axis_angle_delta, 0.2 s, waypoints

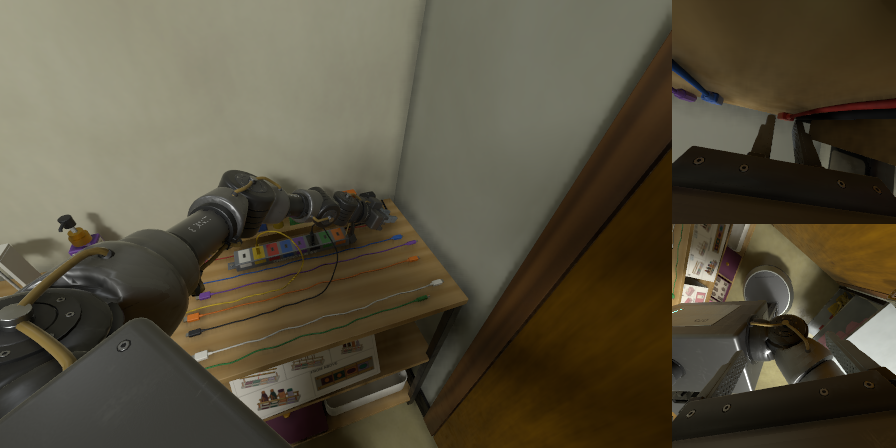R 136 -266 547, -12 8 -99, 18 -98 -10, 110. L 805 308 20, 78 -37 -50, 43 90 0, 25. Base. Head 34 42. Camera 119 47 629, 62 42 -67, 56 -83 0

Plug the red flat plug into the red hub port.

right position: 0.0 0.0 0.0
left position: 0.1 -0.1 -0.1; rotation: 0.28 -0.86 0.43 0.1
base: 0.0 0.0 0.0
